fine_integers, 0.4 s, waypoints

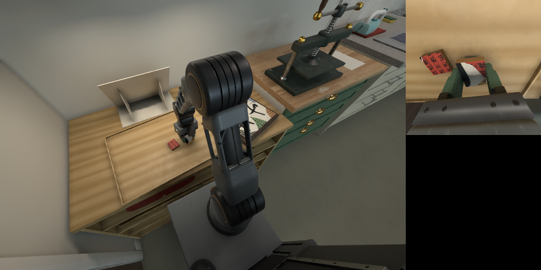R 432 -2 49, 0 0 -100, 18 -98 0, 46. Base. Head -27 54. Camera 5 133 666, 52 -27 -81, -46 -89 0
43185,-214,4895,-31283,-2771,-51,4637,0,0,0,-4762,9428

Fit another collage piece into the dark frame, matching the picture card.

44454,-7727,6510,-29934,-9669,-6,4350,2,1,0,-4759,9419
